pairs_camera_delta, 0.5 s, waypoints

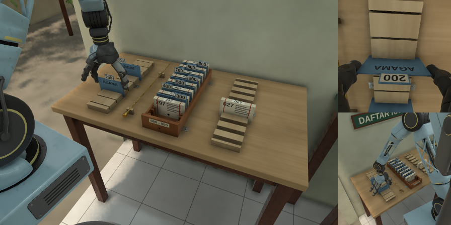R -253 -134 1000, 2 76 64, -91 -24 32, 122, tips 0 -74 177, 30 115 165, 0 71 179, -30 114 166. Base. Camera 613, -2 -76 -64

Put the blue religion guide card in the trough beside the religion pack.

position x=+9 y=-31 z=-34 grip=-15 thumb thumb_x=+0 thumb_y=+4 thumb_z=+0 index index_x=+0 index_y=-15 index_z=+9 middle middle_x=+0 middle_y=-8 middle_z=+1 ring ring_x=+0 ring_y=-6 ring_z=+4 | base forward=+0 left=+0 turn_left=+0.0
